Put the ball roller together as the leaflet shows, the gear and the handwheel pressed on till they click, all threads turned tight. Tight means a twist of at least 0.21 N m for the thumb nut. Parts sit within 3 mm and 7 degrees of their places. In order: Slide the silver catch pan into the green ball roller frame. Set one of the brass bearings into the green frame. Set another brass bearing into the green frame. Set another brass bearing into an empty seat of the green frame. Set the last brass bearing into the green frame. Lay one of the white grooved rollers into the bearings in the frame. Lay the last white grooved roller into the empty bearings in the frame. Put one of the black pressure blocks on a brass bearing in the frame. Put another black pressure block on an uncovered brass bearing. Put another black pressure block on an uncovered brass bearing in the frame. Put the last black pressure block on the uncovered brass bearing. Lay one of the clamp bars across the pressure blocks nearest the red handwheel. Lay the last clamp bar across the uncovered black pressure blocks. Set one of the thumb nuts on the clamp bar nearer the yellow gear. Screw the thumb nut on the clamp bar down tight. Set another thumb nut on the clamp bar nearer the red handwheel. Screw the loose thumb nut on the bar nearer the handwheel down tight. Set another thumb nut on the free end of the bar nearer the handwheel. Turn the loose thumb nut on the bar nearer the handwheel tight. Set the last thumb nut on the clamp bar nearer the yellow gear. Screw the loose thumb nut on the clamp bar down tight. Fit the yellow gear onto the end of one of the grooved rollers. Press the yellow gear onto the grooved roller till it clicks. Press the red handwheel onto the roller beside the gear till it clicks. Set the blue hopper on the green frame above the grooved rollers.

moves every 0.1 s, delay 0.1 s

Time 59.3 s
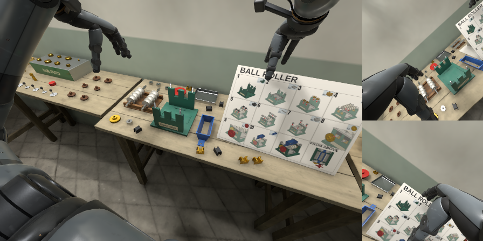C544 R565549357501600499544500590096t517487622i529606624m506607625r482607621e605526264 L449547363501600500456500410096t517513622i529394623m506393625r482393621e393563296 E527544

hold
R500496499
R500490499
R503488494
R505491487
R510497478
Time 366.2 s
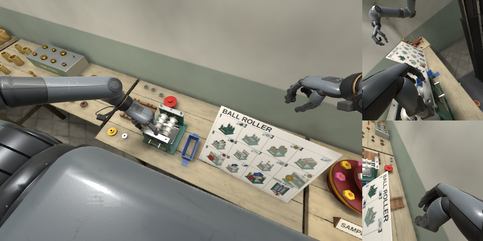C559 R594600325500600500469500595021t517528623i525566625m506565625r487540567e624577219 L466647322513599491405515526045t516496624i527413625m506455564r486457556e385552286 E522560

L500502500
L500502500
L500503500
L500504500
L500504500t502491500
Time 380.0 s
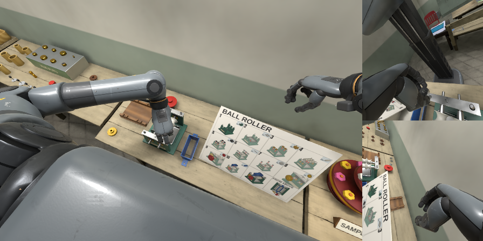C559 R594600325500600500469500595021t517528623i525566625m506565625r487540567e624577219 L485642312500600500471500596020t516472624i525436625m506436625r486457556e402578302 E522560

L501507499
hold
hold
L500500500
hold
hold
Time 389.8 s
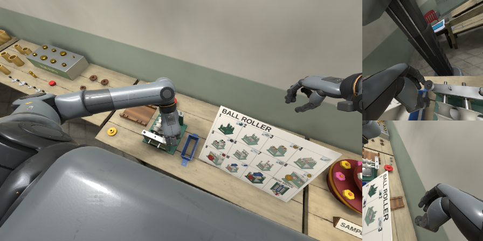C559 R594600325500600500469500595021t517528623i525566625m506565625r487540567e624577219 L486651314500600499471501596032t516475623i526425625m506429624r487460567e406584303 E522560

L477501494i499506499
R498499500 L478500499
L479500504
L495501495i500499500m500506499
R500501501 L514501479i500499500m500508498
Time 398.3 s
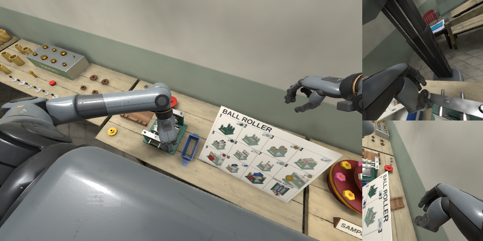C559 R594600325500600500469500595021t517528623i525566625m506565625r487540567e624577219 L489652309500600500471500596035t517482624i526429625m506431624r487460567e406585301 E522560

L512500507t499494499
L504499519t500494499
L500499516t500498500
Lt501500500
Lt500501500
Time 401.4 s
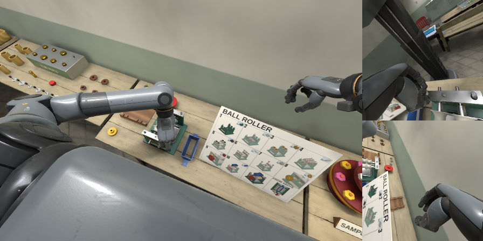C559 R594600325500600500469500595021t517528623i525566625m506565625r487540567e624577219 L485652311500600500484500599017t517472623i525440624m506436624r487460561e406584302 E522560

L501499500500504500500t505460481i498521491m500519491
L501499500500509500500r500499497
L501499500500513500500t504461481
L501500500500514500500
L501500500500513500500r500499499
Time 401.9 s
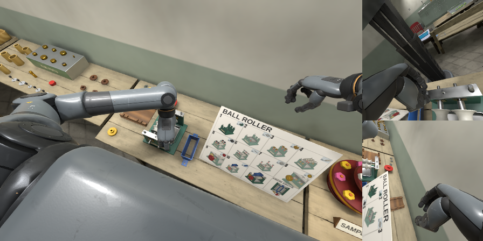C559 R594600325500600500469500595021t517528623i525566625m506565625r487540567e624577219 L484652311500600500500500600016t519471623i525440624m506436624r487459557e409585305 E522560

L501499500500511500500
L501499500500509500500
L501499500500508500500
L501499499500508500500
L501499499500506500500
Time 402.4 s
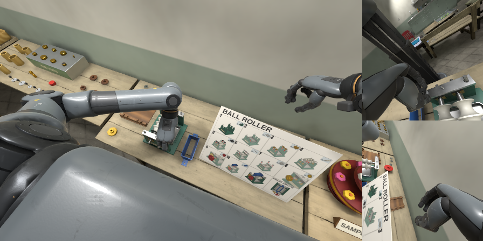C559 R594600325500600500469500595021t517528623i525566625m506565625r487540567e624577219 L485652311500600500516500599016t520471623i525440624m506437623r487458557e412586307 E522560

L500499499500504500500
L500499499500503500500
L501499499500503500500t500461481r500499500
L501499500500503500500
L500499499500504500500
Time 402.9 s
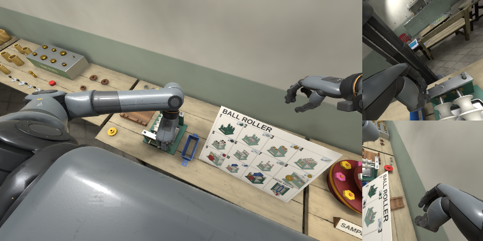C559 R594600325500600500469500595021t517528623i525566625m506565625r487540567e624577219 L485652311500600500521500598016t519471623i525440624m506436624r486457557e413586308 E522560

L501499499501504500500
L501499499500504500500
L501499499500503500500
L501499499500503500500
L501499499500504500500
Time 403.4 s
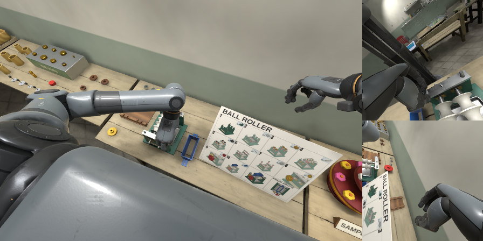C559 R594600325500600500469500595021t517528623i525566625m506565625r487540567e624577218 L485652311500600500527500596016t519471623i525440624m506436624r486457557e413586308 E522560

L501499499500504500500
L501499499500503500500t499461481
L501499499500503500500e502496504
L501499499500504500500e502495505
L501499499500504500500e502497504
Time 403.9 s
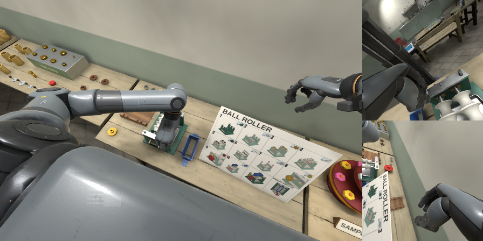C559 R594601325500600500469500595021t517528623i525566625m506565625r487540567e624577218 L485652311500600500532500595016t519471623i525440624m506436624r486457557e414585310 E522560

L501499499500504500500e502498503
L501499499500504500500e502498503
L501499499500504500500e502498503
Le502498503
L501499499501503500500
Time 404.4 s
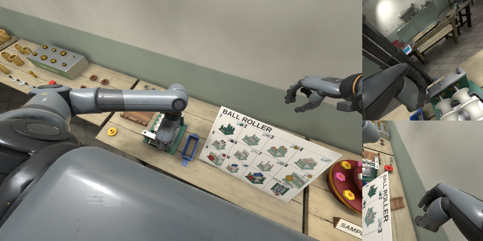C559 R594601325500600500469500595021t517528623i525566625m506565625r487540567e624577218 L484652311500600500536501593016t519471623i525441624m506436624r486457557e415584311 E522560

L501499499501504500500
L501499499500504500500
L504499498499505499500t501462481i499513494m500521489e504496506
R502500499 L505499497500507499500e505494508
L505499497500508500500e506494508
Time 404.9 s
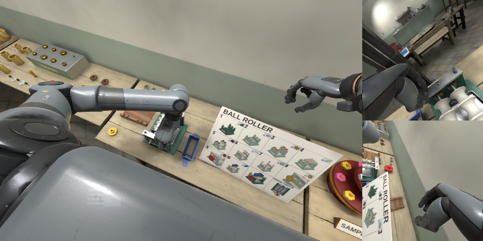C560 R594600325501600500469500595021t517528623i525566625m506565625r487540567e625577218 L484652312500600500543500590012t516469622i524447622m506435624r486457557e417582313 E522560

L505499496500509500500e507495508
L505499496500509499500t502464482i499509496m500523488e507495507
L501499498500500500500i500507497m500524488e500500500
hold
hold
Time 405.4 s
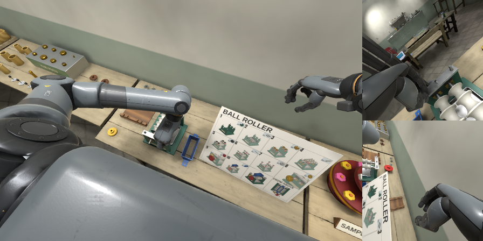C559 R594600325500600500469500595021t517528623i525566625m506565625r487540567e624577219 L483652313499600500548500588007t516466621i524452620m506434624r486457557e417580315 E522560

Li500502499m500526487
hold
hold
hold
L502499497500502500500
L502499498500506500500e504496505
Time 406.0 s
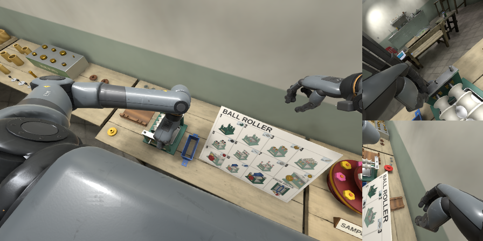C560 R594600325500600500469500595021t517528623i525566625m506565625r487540567e624577218 L483652312499600500549501587007t516466621i524451620m506434624r486457557e417580315 E522560

L502499498500508500500i500501500m500526486
L503499497500508499500t501470485i499507496m500524488e506494507
L507499496500508499500t505469483i499514494m500523490
L509498497500509499500e509494508
L509498497500508499500i499516493m500520491e508493508
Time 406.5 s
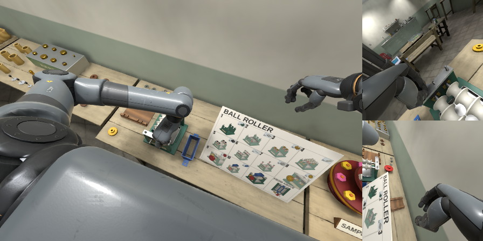C559 R594600325501600500469500595021t517528623i525566625m506565625r487540567e625577219 L483652313498600500563501578000t519457619i524448622m506440623r486457557e421577319 E522560

L508498497500508499500t504470483i499518492m500521490e508494507
L508498497500508499500m500522490e508497506
L508499498500508499500t503470482i498520490m500522489
L508499498500508499500t503469482i498521490m500522489
L509499498500508499500m500522488e508497505
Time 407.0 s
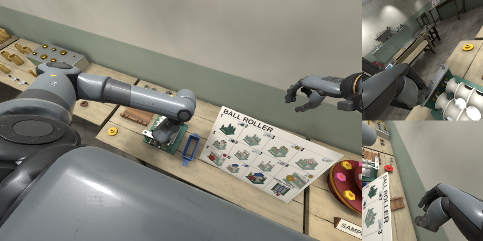C559 R594600325501600500469500595021t517528623i525566625m506565625r487540567e625577219 L483652313498600501573501568000t519456620i524448624m506442624r486457557e423575321 E522560

L509499497500508499500t504469481i498522489e509494507
L503499499500500500500t504469481m500522488e500500500
Li498523489
Lt506470481m500520489
Li498524488
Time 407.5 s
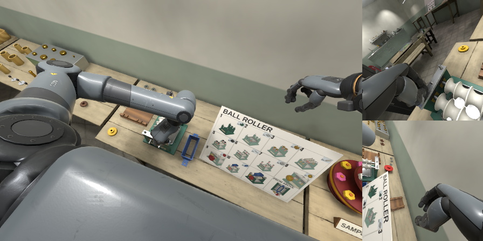C559 R594600325500600500469500595021t517528623i525566625m506565625r487540567e625577219 L481652313497600501575502566000t516453619i524448625m506447623r486457557e423574322 E522560

Li498524488m500519489
L507499499t506470481i498525488
Lm500519489
L507496499
L507492499i498525487m500520488e502493504
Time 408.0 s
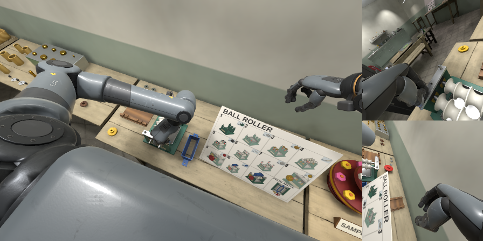C559 R594600325501600500469500595021t517528623i525566625m506565625r487540567e625577219 L481652313497600500575502566000t516453620i524449625m506448624r486457557e423574321 E522560

L507487499t507468480e503488506
L507484499t507469482i498523489e502486506
L506487500t507475486i498520490m500516490r500500501e501490504
Lt504495497i500502497m500500497r500502504e501495502
Lt502519503i501486501m500484501r500503507
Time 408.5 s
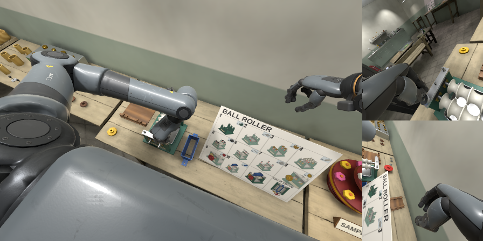C559 R594600325500600500469500595021t517528623i525566625m506565625r487540567e623577219 L482646313498600501575501566000t515453620i524449625m506449623r487458558e422568324 E522560

R498499501 Lt501526504i502481501m500480502r500502507
Lt501524504i501485501m500482502r500500506
R499500500 Li501489499r500500504
hold
hold
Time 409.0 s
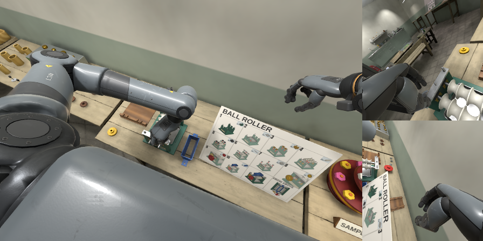C559 R593600325500600500469500595021t517528623i525566625m506565625r487540567e624577219 L482647313498600501575501566034t517478624i526428625m506428625r487460567e422568324 E522560

hold
hold
L510500492500500499500
R501499499 L526499479500500498500
L527503479500500498500
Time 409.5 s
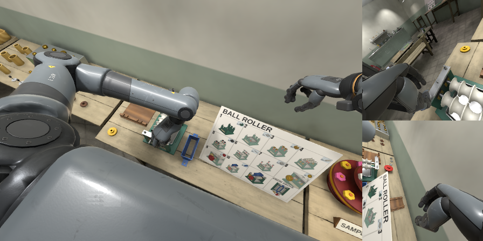C559 R594600325500600500469500595021t517528623i525566625m506565625r487540567e624577219 L488647309500600501575500566034t517478624i526428624m506428625r487460567e426571325 E522560

L514510490
L502510498
L498505500
hold
R499500500
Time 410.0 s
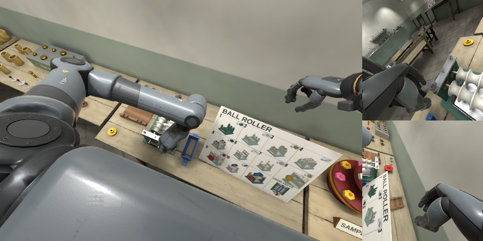C559 R594600325500600500469500595021t517528623i525566625m506565625r487540567e624577219 L491650306500600501575499566034t517478624i526428624m506428625r487460567e429574325 E522560

hold
hold
L491500510500493500500t500498500
L482501518500487500500t500499500i500502500m500502500
L485504513499490499500
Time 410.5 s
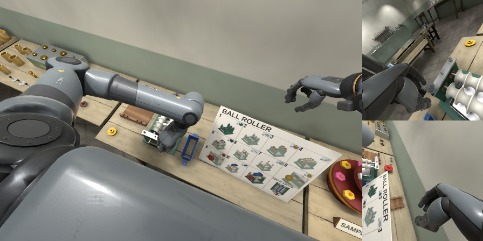C559 R594600325500600500469500595021t517528623i525566625m506565625r487540567e624577219 L486650311500600501567499574033t517477624i526428624m506428625r487460567e424572324 E522560

L495506504
L500504500
hold
hold
Lt500498500i500502500m500502500
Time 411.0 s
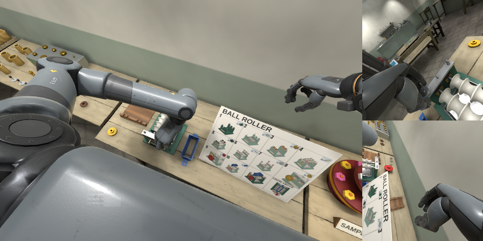C559 R593600325500600500469500595021t517528623i525566625m506565625r487540567e623577219 L486652311501600500566499575032t517477624i526430624m506430625r487460567e423572323 E522560

Lt500495499m500503499r500500499
Lt500498500m500502500r500500499
Lt500494499i500502500m500503499
Lt500499500i500502500m500502500r500500501
Lt500497500i500504500m500504500r500500501
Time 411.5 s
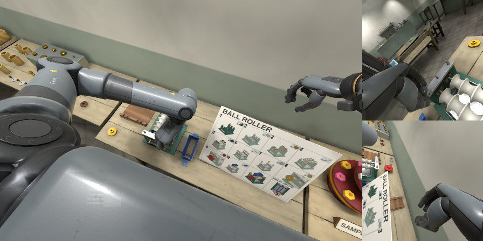C559 R594600325500600500469500595021t517528623i525566625m506565625r487540567e624577219 L486652311501600500566499575024t517473623i525432625m506433624r487460566e423572323 E522560

Lt500502500i500499500m500501500
Lt501485496i499507498m500506498r500500499
Lt503469488i499515495m500513494r500500497
Lt504463484i499518494m500516493
L500500499t504472489i499514496m500513495r500500497
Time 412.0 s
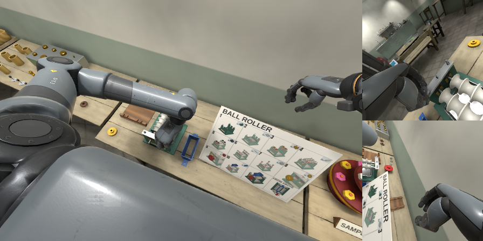C559 R594600325500600500469500595021t517528623i525566625m506565625r487540567e624577219 L486652311501600500566499575019t516470623i525434624m506435624r487460564e423572323 E522560

Lt505469486i499516494m500515493r500500497
Lt506465484i499518494m500517492r500500497
Lt507461480i498520492m500519490r500500497
Lm500519491r500500497
L500500499500501500500
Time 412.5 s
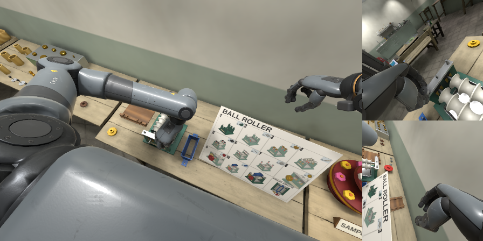C559 R594600325500600500469500595021t517528623i525566625m506565625r487540567e624577219 L486652311501600500566499575018t516469623i525435624m506435623r487460560e423572323 E522560

L500500499500506500500r500499497
L500499499500511500500
L500499500501513501500
L500500500501513501500r500499499
L500499500500511500500
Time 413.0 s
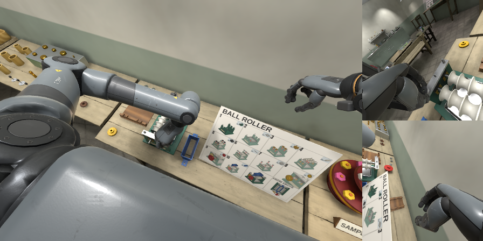C559 R594600325500600500469500595021t517528623i525566625m506565625r487540567e624577219 L486652311500600500579499561018t519469622i525434624m506436623r487459557e426573324 E522560

L499499501500509500500
L499500501500508500500t503463481i498522492r500499500e505495504
L499499501500508500500
R500500500 L499499502500508500500e506492505
L499499502500508500500
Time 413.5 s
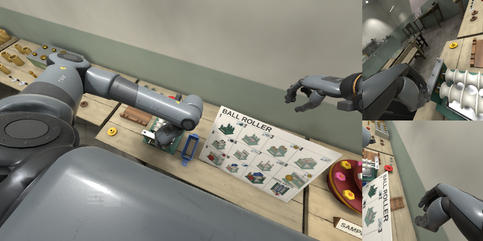C559 R594600325500600500469500595021t517528623i525566625m506565625r487540567e624577219 L486652311501600500588499548017t521469622i525434624m506437623r486457557e428571326 E522560

L499499502501506500500t500463481
L499499502501504500500
L499499502500504500500
L499499503500504500500
L499499503500503500500t498463481m500516492
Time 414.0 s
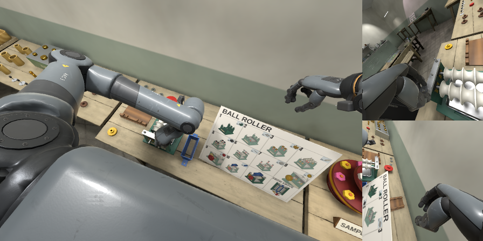C559 R594600325500600500469500595021t517528623i525566625m506565625r487540567e624577219 L486652311501600500591499541017t522468622i525434624m506437623r486457557e429570327 E522560

L499499502501503500500e503497502
L500499502501504500500e504495503
L500499503500504500500e503495503
L500499503500503500500
L500499503501503500500t497463481
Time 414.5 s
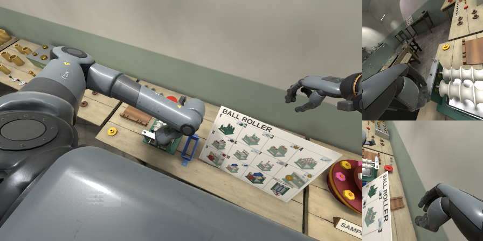C559 R594600325500600500469500595021t517528623i525566625m506565625r487540567e624577219 L486652311501600500593499537017t521468622i525434624m506437623r486457557e431569328 E522560

L500500500500500500500
hold
hold
hold
hold
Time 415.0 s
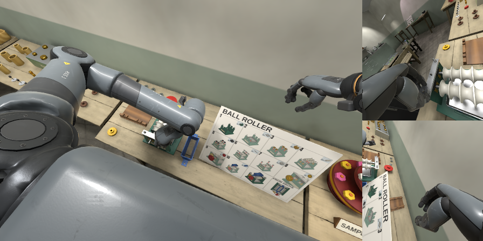C559 R594600325500600500469500595021t517528623i525566625m506565625r487540567e624577219 L486652311501600500593500538017t520468622i525434624m506436623r486457557e431569327 E522560

Lt498464481
L500500500500502500500
L500500500500504500500
L500500500500505500500
L500500500500499500500
Lt497464482
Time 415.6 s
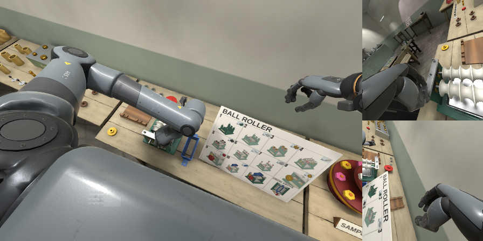C559 R594600325500600500469500595021t517528623i525566625m506565625r487540567e624577219 L486652311500600500593500537017t519468622i525433624m506436623r486457557e431569328 E522560

hold
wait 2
Lt498473489i499516495m500513495
L500501499t499492498i500505499m500504499
Lt500501500i500499500m500499500
L500501500t500501500i500499500
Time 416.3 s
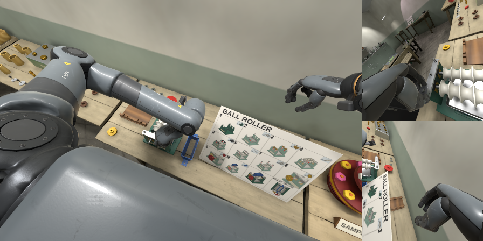C559 R594600325500600500469500595021t517528623i525566625m506565625r487540567e624577219 L486652311500600500593500538019t518470623i525433624m506436624r486457557e431569328 E522560

Lt499501500i500498500m500498500
Lt499501500i500498500m500498500
L500499500t500503499i500496500m500496500
L500492501t500503499i500497500m500496500e501489504
L499486502500499500500i500499500e502481506
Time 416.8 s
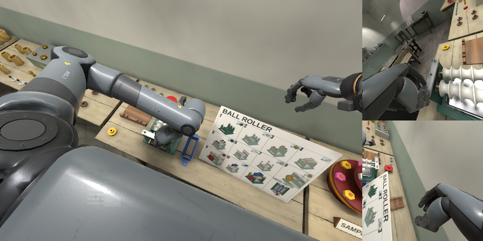C559 R594600325500600500469500595021t517528623i525566625m506565625r487540567e624577219 L486650312500600500593500537029t517474622i526428624m506430624r486457557e431567328 E522560

L499487505500493500500t500503501i500502500m500500501r500501504e498483504
L499491509500487500500t499503502i500501500m500499501r500502507
L498494513500484500500r500501507
L497496514500482500500r500500506
L496497515500482500500r500501504
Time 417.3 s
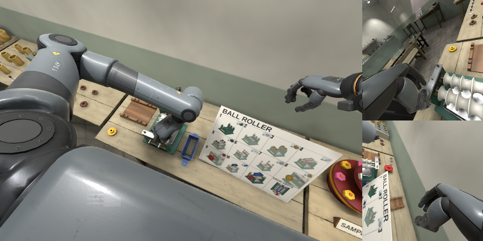C559 R594600325500600500469500595021t517528623i525566625m506565625r487540567e624577219 L485646317500600500581500558032t517477624i526429624m506429625r487459564e428561328 E522560

L497497515500482499500
L497497515500481499500
L497496515500481500500
L498497515500482500500
L497497515500482500500t500501500i500499500m500499500
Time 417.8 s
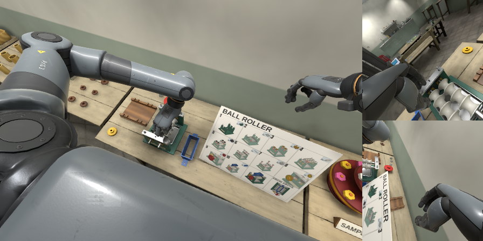C559 R594600325500600500469500595021t517528623i525566625m506565625r487540567e624577219 L484644326501600500553499585032t516477624i526429624m506429625r487460567e423559327 E522560

L497497515500482500500
L497497515500482500500
L497497516500481500500
L497497515500481499500
L498497515500482499500
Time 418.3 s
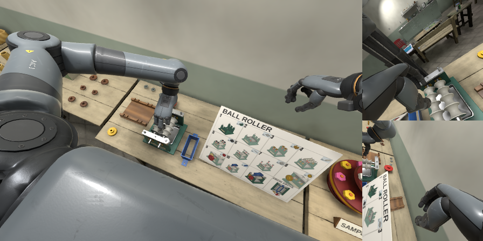C559 R594600325500600500469500595021t517528623i525566625m506565625r487540567e624577219 L482642334501600500520500598034t516478624i526428625m506428625r487460567e419557325 E522560

L498498515500482500500e495495498
L497498515500482500500e495494498
L497498515500482500500t500501500
L497499515500482500500
L497500515500481500500
